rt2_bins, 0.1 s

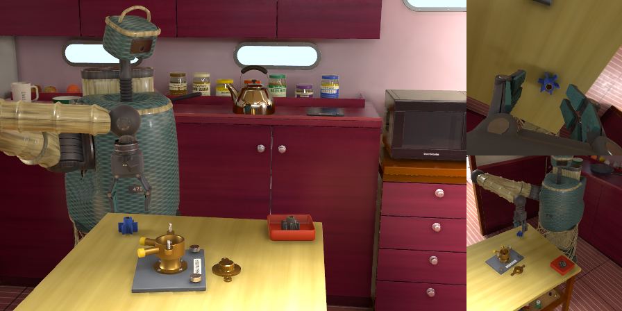R 554 -82 80, 3 3 -100, -27 -96 -4, 76. Base. Camera 2112 -328 610, -92 32 -24, 33 94 0

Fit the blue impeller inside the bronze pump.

0 128 127 128 127 129 128 83 128 128 128
